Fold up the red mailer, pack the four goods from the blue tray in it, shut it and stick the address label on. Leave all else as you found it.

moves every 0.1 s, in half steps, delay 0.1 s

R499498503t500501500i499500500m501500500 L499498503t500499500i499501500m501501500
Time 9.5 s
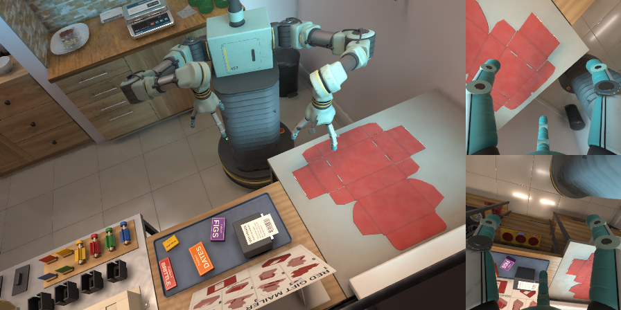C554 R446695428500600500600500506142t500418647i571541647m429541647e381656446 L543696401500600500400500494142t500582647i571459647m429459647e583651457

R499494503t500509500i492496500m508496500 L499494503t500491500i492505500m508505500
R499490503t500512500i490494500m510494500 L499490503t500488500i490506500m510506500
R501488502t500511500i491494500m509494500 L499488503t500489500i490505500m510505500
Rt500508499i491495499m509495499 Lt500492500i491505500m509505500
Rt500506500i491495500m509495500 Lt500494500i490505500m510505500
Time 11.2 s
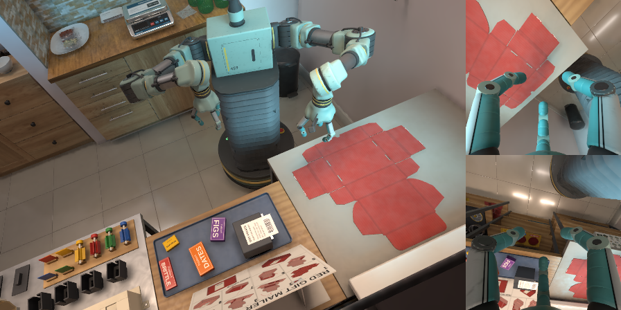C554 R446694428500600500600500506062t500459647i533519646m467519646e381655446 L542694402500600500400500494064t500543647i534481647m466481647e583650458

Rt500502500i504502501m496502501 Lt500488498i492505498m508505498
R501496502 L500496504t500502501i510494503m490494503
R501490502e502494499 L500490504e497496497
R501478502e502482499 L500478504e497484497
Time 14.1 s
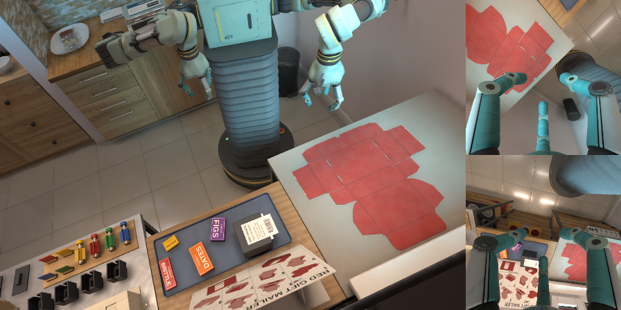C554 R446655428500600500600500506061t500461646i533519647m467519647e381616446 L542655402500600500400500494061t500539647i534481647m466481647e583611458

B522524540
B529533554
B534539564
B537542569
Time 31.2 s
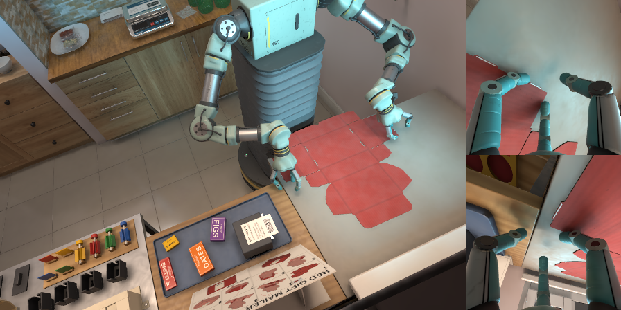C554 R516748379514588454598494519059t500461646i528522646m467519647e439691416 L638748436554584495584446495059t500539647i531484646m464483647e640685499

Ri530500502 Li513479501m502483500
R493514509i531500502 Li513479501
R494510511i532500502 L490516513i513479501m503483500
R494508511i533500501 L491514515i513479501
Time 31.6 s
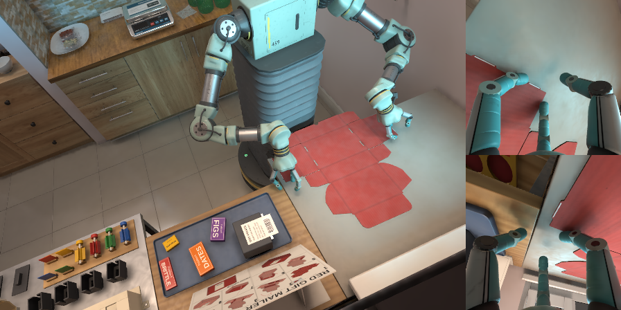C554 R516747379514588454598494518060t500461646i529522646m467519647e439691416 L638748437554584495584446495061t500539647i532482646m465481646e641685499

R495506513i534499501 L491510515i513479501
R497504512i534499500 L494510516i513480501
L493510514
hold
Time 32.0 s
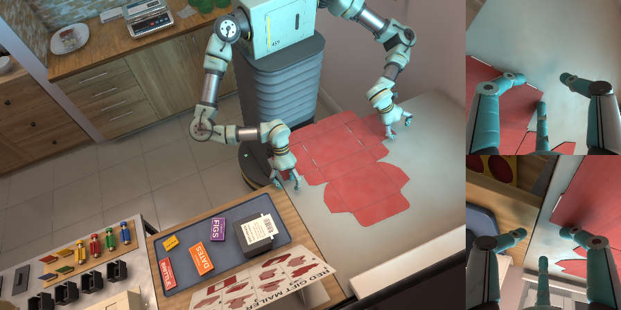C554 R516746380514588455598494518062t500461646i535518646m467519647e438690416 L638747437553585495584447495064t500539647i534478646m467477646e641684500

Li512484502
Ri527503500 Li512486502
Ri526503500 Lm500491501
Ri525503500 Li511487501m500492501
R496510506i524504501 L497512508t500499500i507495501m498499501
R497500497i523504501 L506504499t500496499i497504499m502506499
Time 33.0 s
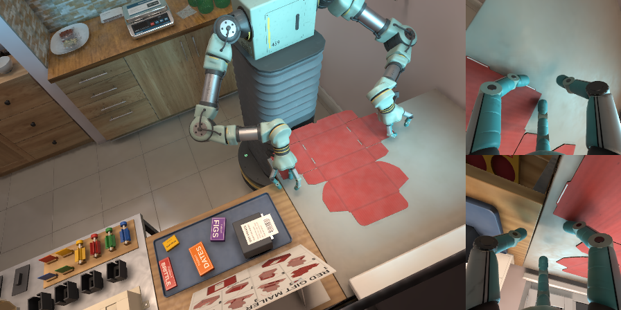C554 R516744378512589455598496518071t500461646i550518648m467519647e439689415 L639747437553585496585447494042t500529645i525485644m476485644e641683499

R513424485525516476500t500501500i504512498m502499500 L416450517503530507500t500508505i508496506m491496506
R518450486539526465500t500511498i484503500m514492496 L377470527505544511500t500511509i512492512m488493512
R521474484548530460500t500498500i495506499m498501500 L354486531506550513500t500509507i509493510m490493510
R523492483553534455500i490499499 L344494533506554515500t500498502
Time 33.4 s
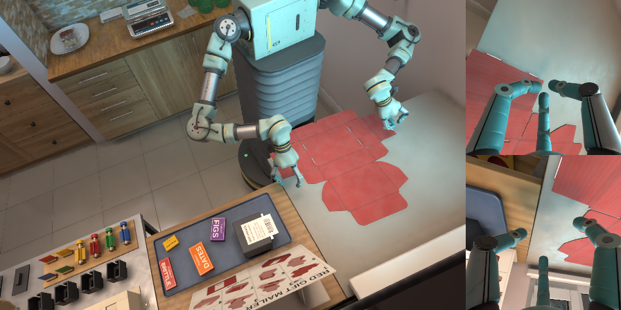C554 R518734376518591463598485510073t500464646i556528648m470518646e438683411 L630739438549587491585450483021t500522645i515492643m485492643e643681499

R523500483554534455500i486494499 L340498533506556515500t500497502i497502501m503501501
R524502485554534453500 L338498534506556515500t500534502i496502500m504502500
R524502485554534453500i501500500m499500500 L339500535506556515500t500537499i495503500m504502500
R525504487554536453500t500499500i497498500m498501500 L339500535506556515500t500521497i495503500m504502500e446540456
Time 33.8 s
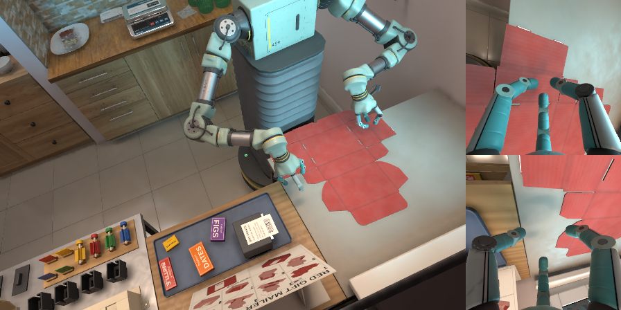C554 R522734374535593485592463485069t500459646i540523647m465520646e436682411 L606739442538590481579457457026t500528649i515491647m484491647e639684495

R525504487554536453500t500498500 L339500535506556515500t500494497i495503500m504502500e440542452
R525506487554536453500 L338498534506556515500t500497499i495503500m504502500e433544451
R524506485554536453500i499499499m498501500 L340498533506556515500t500495500i495503500m504503500e426544449
R525506487554536453500 L342498534506556515500t500495500i495503500m504502500e419544450
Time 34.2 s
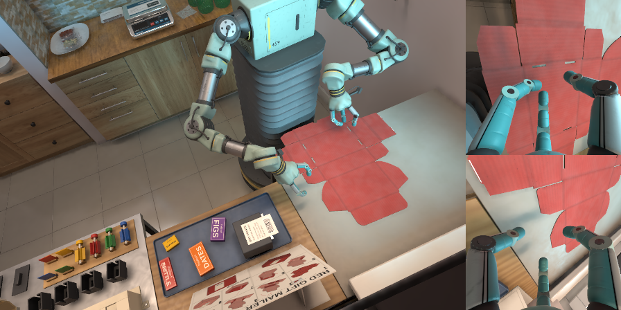C554 R527734373556583502575450456069t500458646i538522647m464521646e436685413 L580739447525593474566464433030t500545647i509495647m489493647e630690488

R525508487554534453500t500499500i501501500 L348500531505554515500t500495500i495503499m504503500
R524514490550534454500 L374514526504544514500t500495500m505503500
R522522490545530459500 L405528522504532509500t500495500m505503500
R517532495534524468500 L443544514502520506500t500495500
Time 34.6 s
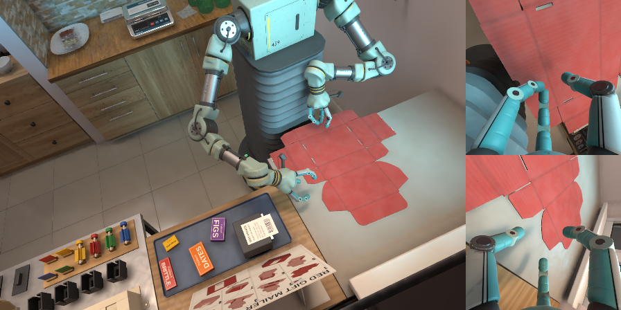C554 R531736371576564512552451430071t500457646i538522646m462522646e439690416 L557740451510596472546471416021t500541647i506498647m492496647e618697481

R513542499522514480500 L471554508t500495500m504501499
R505534502511508491500 L490550507t500495500
R503520503 L498538505t500495500i497500499
L500526504t500495500e499518527
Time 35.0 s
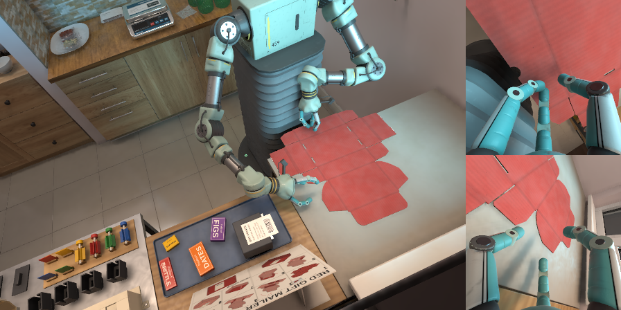C554 R533741370585550512537457418072t500457646i538522647m462522646e443696419 L549747453505596473540473412016t500535647i506498647m493497648e613704485

L500522504t500495500
L499520503t500495500
L501520502t500495500
L501520502t500495500
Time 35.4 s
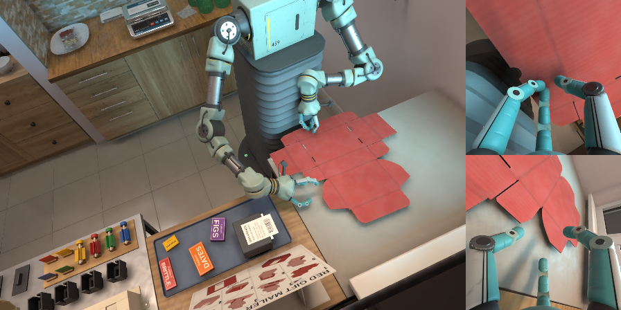C554 R533742370586550512536457417072t500457646i538522647m462522646e444697420 L549751453505596473539473412011t500528647i506498647m494498648e612706488

L503520501t500495500
Lt500495500
L501508502t500495500
Lt500495500
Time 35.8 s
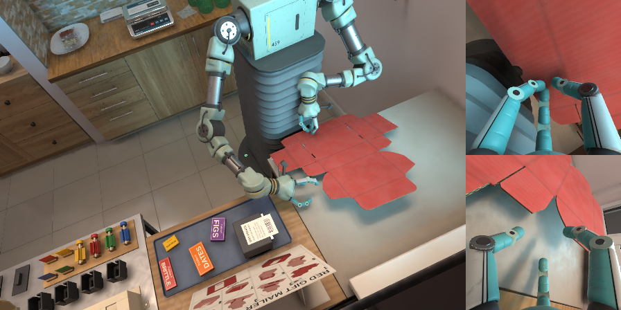C554 R533742370586550512537457417072t500457646i538522647m462522646e444697420 L549755453505596473539473412007t500522647i506498648m494498648e612707490

Lt500495500
Lt500495500
Lt500495500
Lt500495500
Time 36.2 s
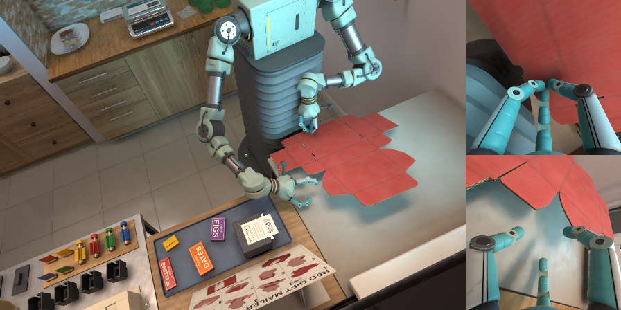C554 R533742370586550512537457417072t500457646i538522647m462522646e444697420 L549755453505596473539473412003t500516646i506498648m494498648e612707490

Lt500496500
R503496501 Lt500496500
Lt500495500
Lt500495500
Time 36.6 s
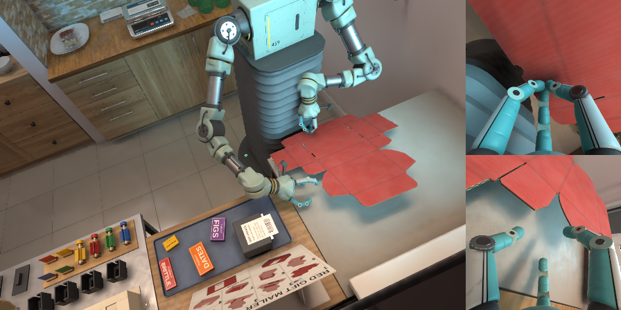C554 R533742370586550512537457417072t500457646i538522647m462522646e444697420 L549755453505596473539473412000t500511647i506498648m494497648e612707490

Lt500495500
R502496504 Lt500492496i487506493m513507492
Lt500482489i475514482m525515481
Lt500474481i466519468m534520468
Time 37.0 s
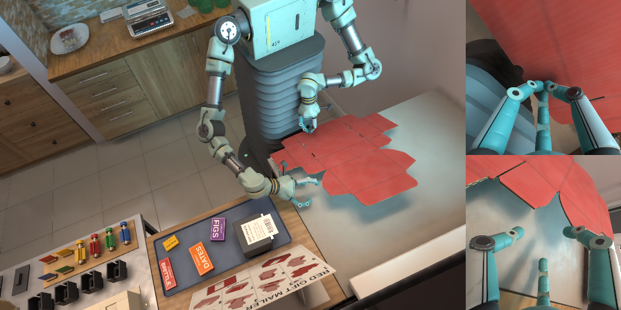C554 R534742369586550512537457417072t500457646i538522647m462522646e444697420 L549755453505596473539473412000t500508648i506496648m494496648e612707490

Lt500474481i466519467m534520467
R512498508500500496500 Li466519468
R532498514500500491500 Li467519468
R555498522501500487500
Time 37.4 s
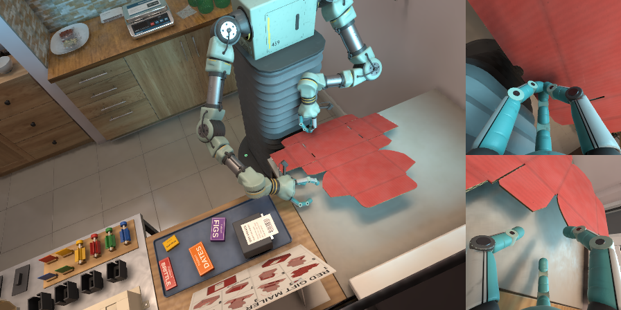C554 R534742370586550512536457417072t500457646i538522647m462522646e444697420 L549755453505596473539473412000t500506646i505497647m495497647e612707490

R568498527502500484500
R576498530503500481500
R577498532502500480500 Lt500478484i469517472m531518471
R577498532502500480500 Lt500484489i476514480m524515480
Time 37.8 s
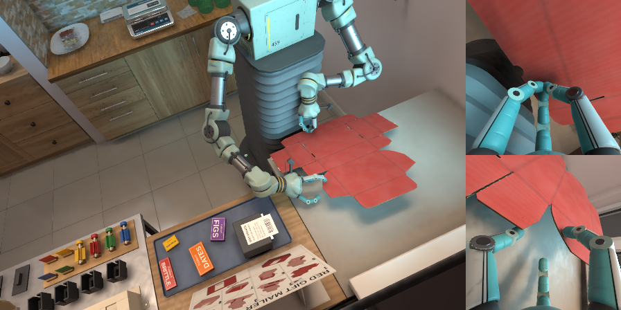C554 R543742373589543512533455417072t500457646i538522647m462522646e450701421 L549755453505596473539473412000t500506646i505497647m495497647e612707490

R575498533503500481500 Lt500490494i484510488m516510488
R562498527502500484500 L501492502t500497497i493505494m507506494
R541498519 L501482502t500499499i496502497m503503497
Rt500499501 L501466502498500501500t500499498i496502497
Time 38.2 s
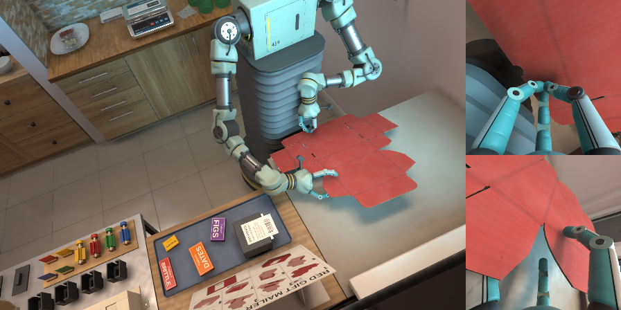C554 R555742377593533513529453417072t500457646i538522647m462522646e458705424 L549755453505596473539473412000t500508646i506498647m494497647e612707490

L502450499m504503497
L512444488486500502500
L529448468465500500500
L549460448444500501500t500497499
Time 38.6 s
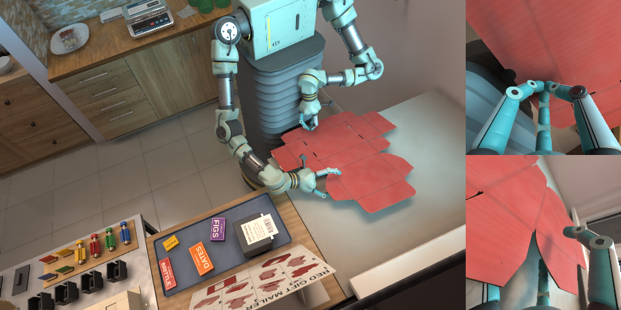C554 R557742378594531513527452416072t500456647i538522647m462522646e460706425 L550749452505596471540472413000t500509645i506498646m493498647e613705488

L563470435428502501500
L569478428422502501500t500500501i501500500m499500500
L568486427419504500500
Rt500501499 L558498438430504500500t500499500m500501500
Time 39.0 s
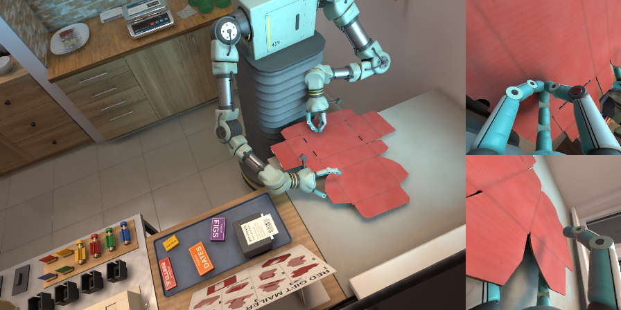C554 R557742378594531513527452416072t500456647i538522647m462522646e460706425 L558744442504582443540446426000t500509646i507498647m493497647e622703495

L539514459450506500500t500498500i499501500
L521528478t500497500
L509538492t500499500i501500500m499500500
L503540497t500498498i497502497m504503497
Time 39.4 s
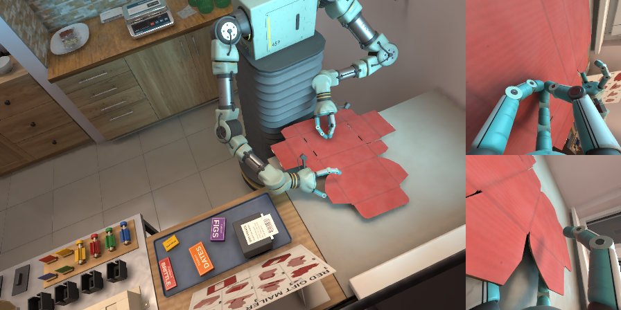C554 R557742378594531513527452416072t500457646i538522647m462522646e460706425 L565745433503561421539426445001t500509647i507497647m492497647e629699501

L501538497i496502497m505504496
L501530497
L501524497i498499499
Rt500499501 Li499497500
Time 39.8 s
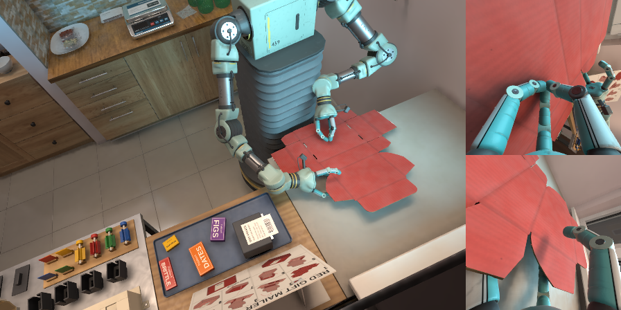C554 R557742379594531513527452417072t500457646i538522647m462522646e460706425 L566749433503559419539425447001t500512647i505502644m493499646e629700502

hold
Lt500495497i500495500
Li500494500
Rt500499500
